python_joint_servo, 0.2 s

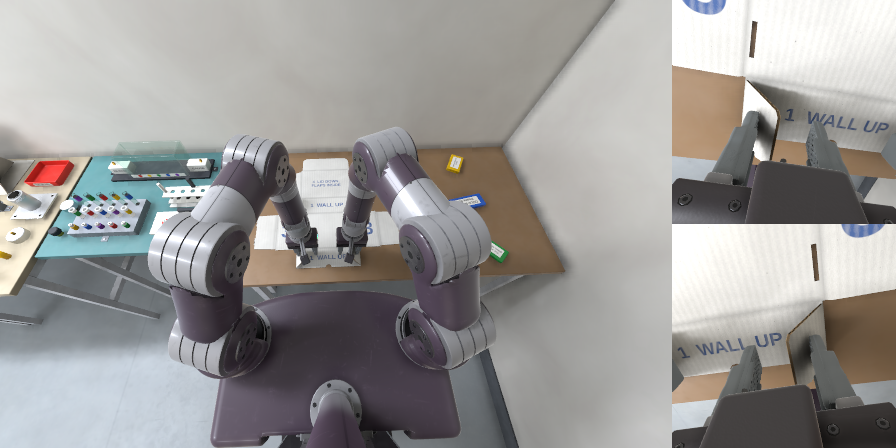R joints -22 38 39 98 31 6 -9, 357 -57 52, -1 5 -100, 1 -100 -5, 48. L joints -17 31 49 94 28 6 -9, 356 86 54, -1 -5 -100, 1 -100 5, 48. Torso joints 771. Base. Camera 8 -2 850, 49 -2 -87, -3 -100 0
right.servo_j([-0.384, 0.665, 0.674, 1.707, 0.541, 0.098, -0.162])
right.gripper.move(0.048)
left.servo_j([-0.298, 0.550, 0.849, 1.632, 0.480, 0.112, -0.166])
left.gripper.move(0.048)
torso.move(0.771)
base.move(0.000, 0.000, 0.000)

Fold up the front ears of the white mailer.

right.servo_j([-0.400, 0.696, 0.724, 1.631, 0.576, 0.094, -0.181])
left.servo_j([-0.315, 0.585, 0.891, 1.560, 0.514, 0.106, -0.182])
